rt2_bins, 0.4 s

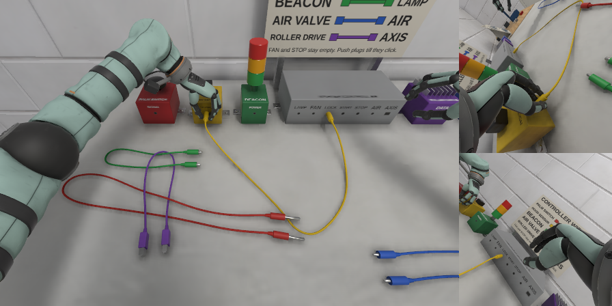R 540 -349 168, 58 28 -77, 69 33 64, 21, tips 13 23 105, 18 56 105, 3 56 105. L 660 61 47, 1 0 -100, 0 100 0, 11, tips 15 -27 105, 20 -51 106, 3 -51 106. Base. Head 0 34. Camera 211 -1 409, 66 0 -75, 0 -100 0

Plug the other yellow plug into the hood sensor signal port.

0 128 128 128 128 128 128 189 128 128 128 128 128 128 128 128 128 128 127 129 128 128 128 181 127 133 128 127 122 128 128 121 127 128 128 128 128 128
